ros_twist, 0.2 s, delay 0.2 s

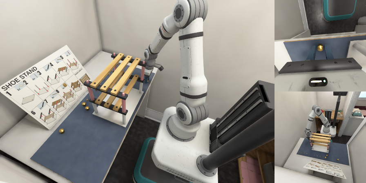R 354 -303 893, 0 0 -100, 2 100 0, 30. Base. Camera 198 428 1572, 20 -64 -74, -93 -35 6

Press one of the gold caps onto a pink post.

twist: {linear: {x: 0.001, y: 0.000, z: -0.005}, angular: {x: 0.00, y: 0.00, z: 0.00}}
gripper: {position: 0.000}
cmd_vel: {linear: {x: 0.000, y: 0.000}, angular: {z: 0.00}}
